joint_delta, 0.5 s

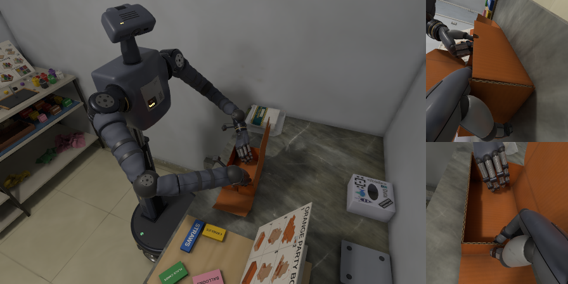R joints 60 27 -76 73 95 -62 -33, 523 -54 955, -28 0 -96, 29 95 -8, 0, tips 12 40 124, 17 50 125, 7 45 63, -10 43 56, -22 42 50. L joints 11 41 -32 101 71 -37 -79, 511 159 926, 58 -9 -81, -8 98 -17, 62, tips 15 -9 124, 21 -86 125, 4 -85 125, -13 -86 122, -28 -89 109. Torso joints 845. Base. Camera 794 -743 1875, -35 66 -67, 89 45 -3

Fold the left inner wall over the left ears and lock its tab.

R498485498468510487486501t512536481i506469483m500500500r500499500l501500501 L477486508446653554329506t500504500i500497500m500497500r500497500l500498499 T498 B500500500
